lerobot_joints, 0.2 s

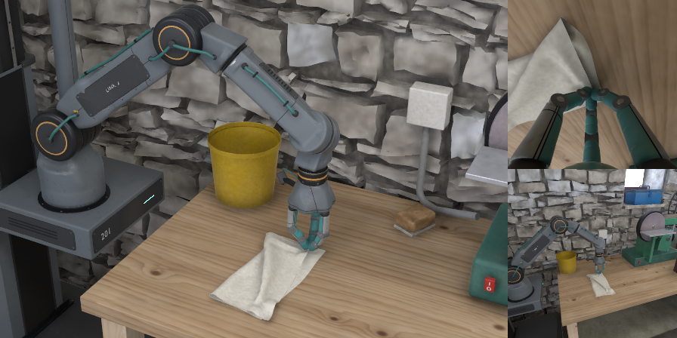R joints -5 44 83 -16 61 -49, 629 55 24, 0 0 -100, 79 61 0, 0, tips 0 -8 148, 3 3 147, -7 2 148. Torso joints 320. Camera 1180 -1267 969, -40 78 -48, 89 46 0
{"j1.pos": -5.5, "j2.pos": 44.4, "j3.pos": 83.4, "j4.pos": -16.3, "j5.pos": 60.9, "j6.pos": -48.5, "grip.pos": 0, "thumb_x.pos": 0.0, "thumb_y.pos": -8.5, "thumb_z.pos": 148.2, "index_x.pos": 2.9, "index_y.pos": 3.4, "index_z.pos": 147.0, "middle_x.pos": -7.3, "middle_y.pos": 2.1, "middle_z.pos": 147.6, "t1.pos": 319.8}

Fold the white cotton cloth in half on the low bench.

{"j1.pos": -5.3, "j2.pos": 44.1, "j3.pos": 81.6, "j4.pos": -17.1, "j5.pos": 63.5, "j6.pos": -49.5, "grip.pos": 13, "thumb_x.pos": 0.0, "thumb_y.pos": 11.9, "thumb_z.pos": 136.1, "index_x.pos": -18.6, "index_y.pos": -11.0, "index_z.pos": 129.9, "middle_x.pos": 16.5, "middle_y.pos": -9.9, "middle_z.pos": 130.6, "t1.pos": 319.8}
